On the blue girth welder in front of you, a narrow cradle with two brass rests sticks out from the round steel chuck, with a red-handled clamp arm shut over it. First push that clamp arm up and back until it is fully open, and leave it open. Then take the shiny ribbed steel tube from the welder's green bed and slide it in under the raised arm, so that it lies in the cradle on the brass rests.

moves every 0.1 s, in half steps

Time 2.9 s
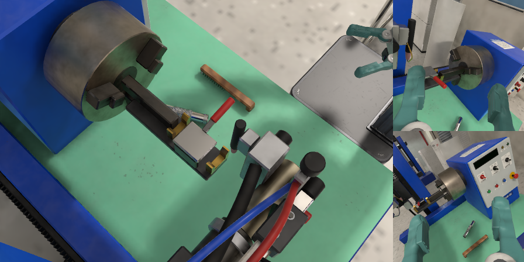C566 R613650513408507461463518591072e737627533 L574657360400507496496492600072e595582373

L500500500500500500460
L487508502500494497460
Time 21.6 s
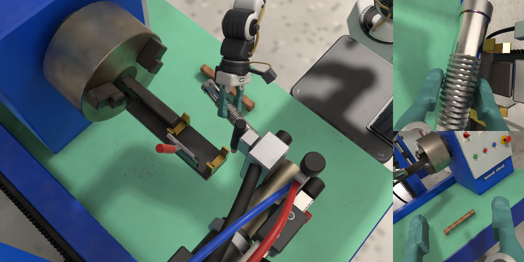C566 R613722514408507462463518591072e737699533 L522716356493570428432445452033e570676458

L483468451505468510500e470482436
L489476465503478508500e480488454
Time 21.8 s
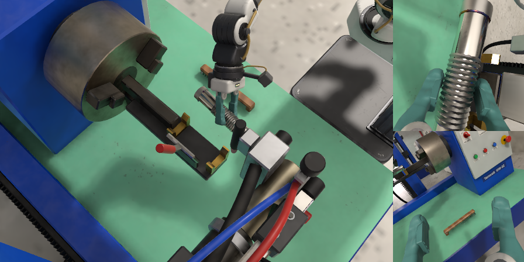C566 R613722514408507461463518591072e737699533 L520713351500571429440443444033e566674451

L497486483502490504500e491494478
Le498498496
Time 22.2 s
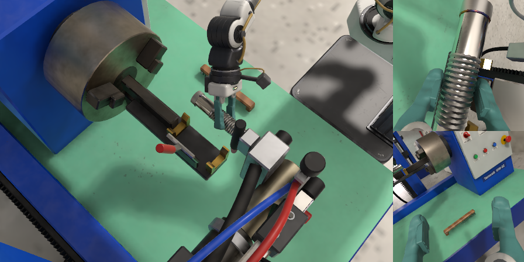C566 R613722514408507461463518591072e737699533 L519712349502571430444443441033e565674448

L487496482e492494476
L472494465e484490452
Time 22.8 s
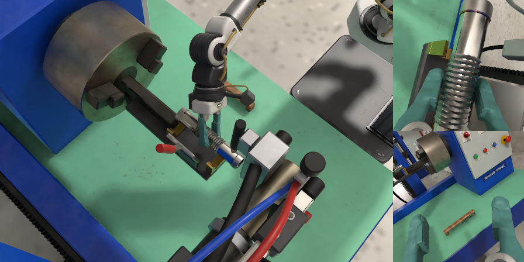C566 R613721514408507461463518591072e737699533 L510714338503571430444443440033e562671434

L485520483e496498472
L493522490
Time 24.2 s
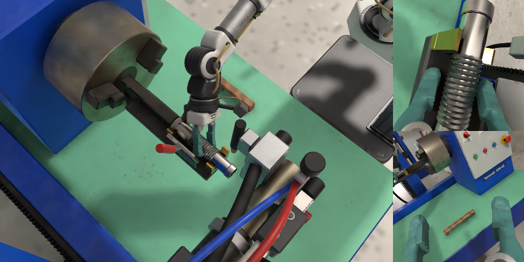C566 R613722514408507462463518591072e737699533 L508722337502571429444442441041e560674429

L501496499
L506490503
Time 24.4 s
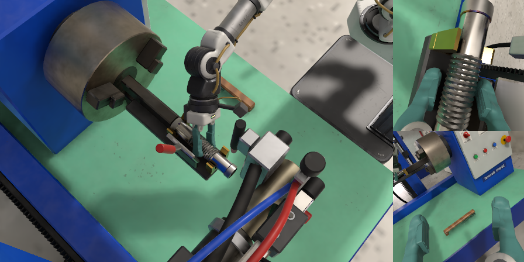C566 R613721514408507462463518591072e737699533 L507722337502571429444442441039e560674429

L512476511
L519464518
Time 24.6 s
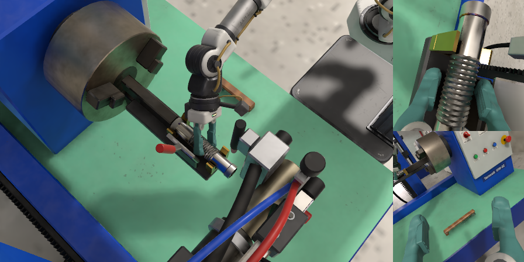C566 R613721514408507461463518591072e737699533 L508720337502571429444442441039e561673431

L523452525
L528440529
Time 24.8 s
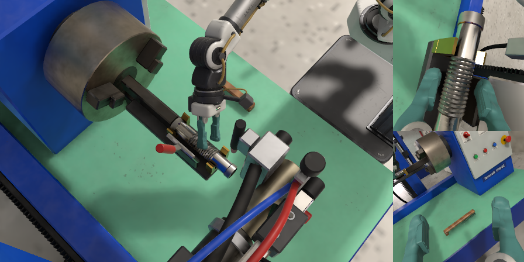C566 R613722514408507462463518591072e737699533 L511716340502571429444442441039e562669434

L535432536
L545432543e533456553
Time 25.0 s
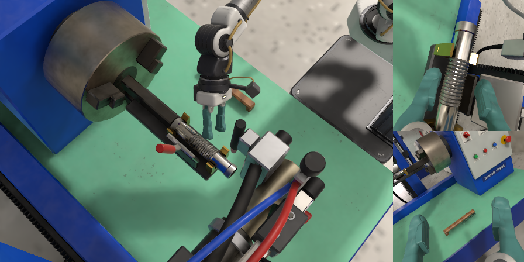C566 R613722514408507462463518591072e737699533 L514709343501571429444442441039e565664438

L552438552e540458560
L558442558e549460565
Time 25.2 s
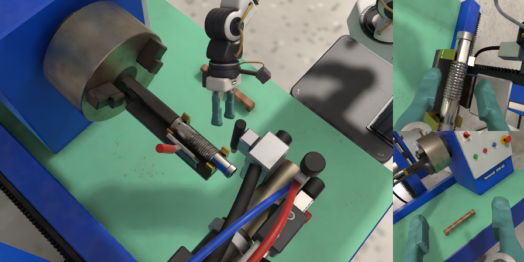C566 R613722514408507462463518591072e737699533 L519702349501571429444442441039e569659445

L560450559e551466562
L558452558e554470559
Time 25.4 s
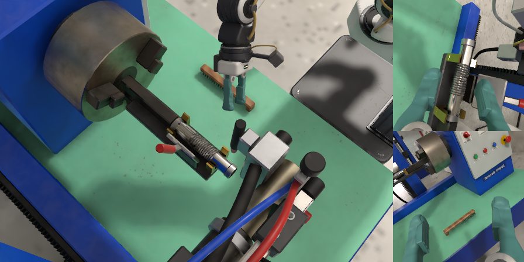C566 R613722514408507461463518591072e737699533 L525697355501571429444442441039e575656452

L545464545e542480543
L523482522e520492522
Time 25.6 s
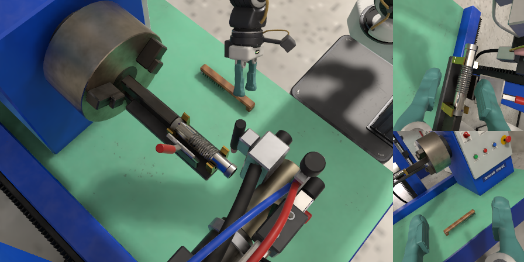C566 R613721514408507461463518591072e737699533 L530693360501571429444442441039e580653457

hold
hold
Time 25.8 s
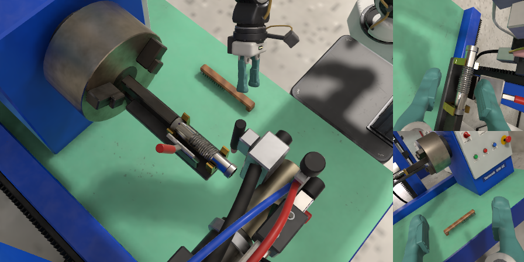C566 R613721514408507461463518591072e737699533 L531693361501571429444442441039e580653457

hold
hold
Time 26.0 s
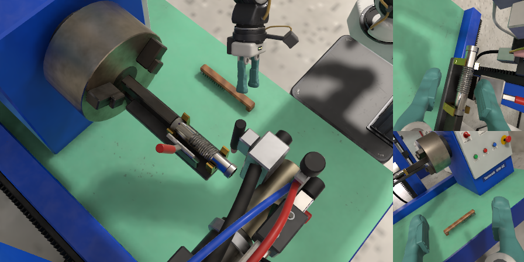C566 R613722514408507461463518591072e737699533 L530693361502571429444442441039e580653457

hold
hold
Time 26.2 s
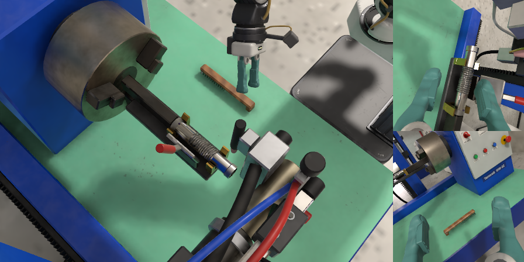C566 R613721514408507462463518591072e737699533 L530693361502571429444442441039e580653457

hold
hold
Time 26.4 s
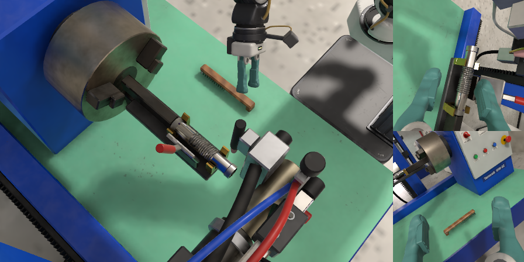C566 R613721514408507461463518591072e737699533 L530693361502571429444442441039e580653457

hold
hold
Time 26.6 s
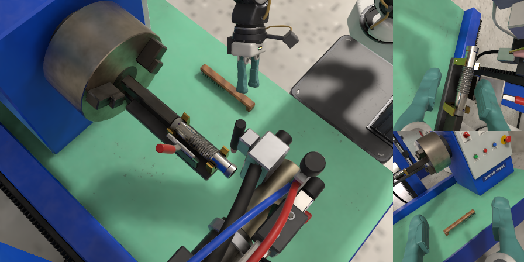C566 R613721514408507461463518591072e737699533 L530693361502571429444442441039e580653457

done
